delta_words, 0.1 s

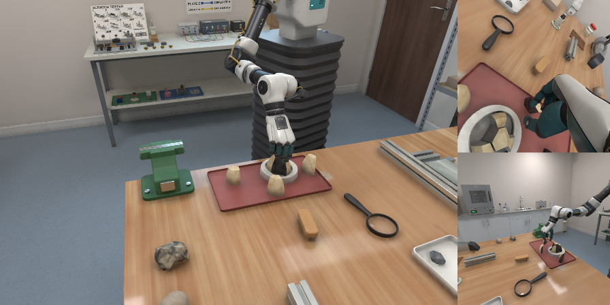R 161 549 836, -3 99 10, 27 10 -96, 9, tips 15 30 124, 15 64 125, 7 43 74, -10 40 66, -21 39 59. Base. Camera 660, -1 54 84, 100 2 0

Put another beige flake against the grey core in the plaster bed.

R left 4 up 1 near 6 tipnear 7 cw 7 tipright 2 open 1t500500500i500500500m500500500r500500500l500500500 B500500500
